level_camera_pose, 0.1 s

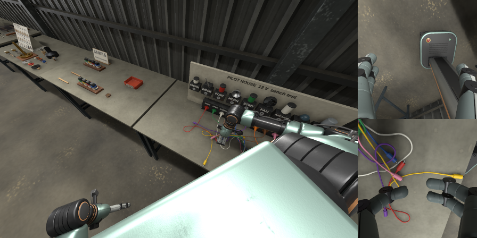R 257 659 340, 0 100 0, -37 0 -93, 26, tips 0 -22 130, 12 21 131, -12 21 130. L -300 668 -20, 2 100 0, 93 -2 36, 126, tips 0 75 145, 12 -74 147, -12 -74 147. Base. Head -26 53. Camera 798, 0 80 60, 100 0 0
R564665335500600500463500407026t500500500i500500500m500500500 L425667245502600500593498536126t500500500i500500500m500500500 B500500500 E500500

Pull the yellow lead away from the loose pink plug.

L425667245501600500593499536126 B508537546
